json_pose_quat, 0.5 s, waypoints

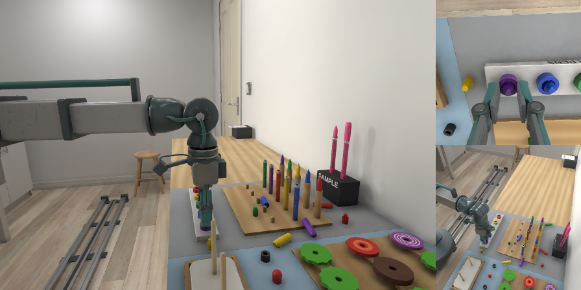R 745 -101 865, 0 0 -100, -2 100 0, 22. Base. Camera 701 -599 1141, 15 96 -22, 99 -15 -2
{"arm": {"position": [0.745, -0.101, 0.865], "rotation": [0.002, -0.012, 1.000, 0.000], "gripper": 0.022}, "base": [0.000, 0.000, 0.000]}

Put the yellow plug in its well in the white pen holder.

{"arm": {"position": [0.747, -0.121, 0.890], "rotation": [0.002, 0.252, 0.968, 0.000]}}
